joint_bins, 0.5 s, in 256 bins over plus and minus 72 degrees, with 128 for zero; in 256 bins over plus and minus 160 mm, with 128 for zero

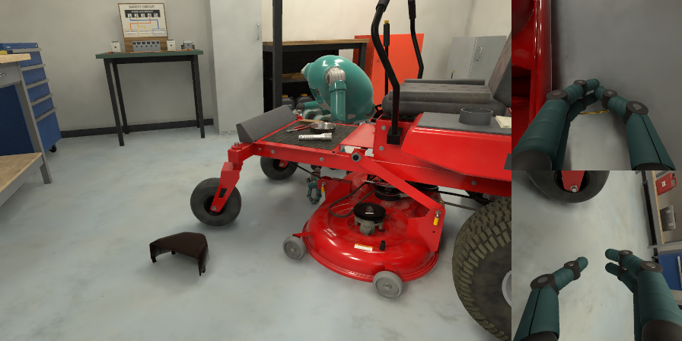R joints 5 16 -16 136 2 -35 21, 402 -125 290, 75 35 -57, 64 -15 75, 25, tips 0 -22 145, 12 20 146, -12 20 146. L joints 45 30 20 45 -21 -29 131, 459 626 21, 30 57 -77, 53 -77 -36, 0, tips 0 4 144, 12 -4 146, -12 -4 146. Torso joints 6. Base. Camera 1206 2274 947, -22 -90 -37, -97 24 -3

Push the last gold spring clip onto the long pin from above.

128 128 128 128 128 128 128 50 128 128 128 128 128 128 128 128 128 127 127 128 130 127 127 129 0 128 128 128 128 128 128 128 128 128 128 128 128 128
